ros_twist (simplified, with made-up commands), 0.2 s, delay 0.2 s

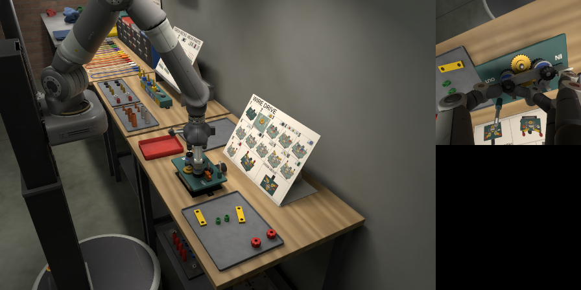R 440 -233 120, 0 0 -100, 39 92 0, 20, tips 0 -23 158, 30 108 170, 0 20 160, -30 111 168. Base. Camera -6 -1231 863, 40 75 -52, 89 -47 1

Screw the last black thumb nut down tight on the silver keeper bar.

twist: {linear: {x: 0.002, y: 0.001, z: 0.000}, angular: {x: 0.00, y: 0.00, z: -2.06}}
gripper: {position: 0.005}
thumb: {thumb_x: 0.000, thumb_y: -0.007, thumb_z: 0.004}
index: {index_x: 0.000, index_y: 0.000, index_z: 0.000}
middle: {middle_x: 0.000, middle_y: 0.005, middle_z: 0.003}
ring: {ring_x: 0.000, ring_y: -0.021, ring_z: 0.012}
cmd_vel: {linear: {x: 0.000, y: 0.000}, angular: {z: 0.00}}
